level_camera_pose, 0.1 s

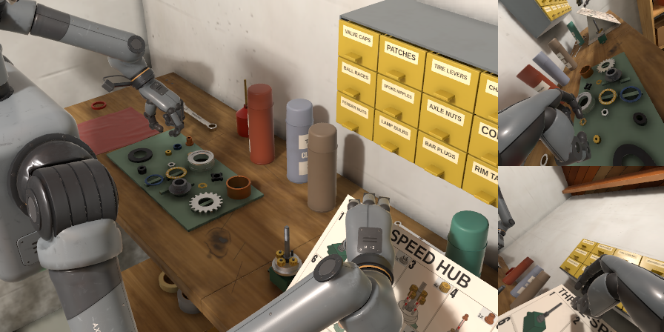R 150 649 816, 16 56 81, 8 -83 55, 12, tips 17 32 124, 25 61 124, 6 61 124, -14 61 121. L -248 806 1413, 2 100 1, -90 1 43, 11, tips 17 -27 108, 26 -66 109, 6 -44 75, -13 -40 67. Base. Camera 1780, -3 54 84, 100 5 0
R537662454516556581508417555012t500500500i500500500m500500500r500500500 L438702603502600501410501543011t500500500i500500500m500500500r500500500 B500500500

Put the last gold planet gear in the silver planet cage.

R537662454516556581508417555013m500499500 L437706605501600501411501545012
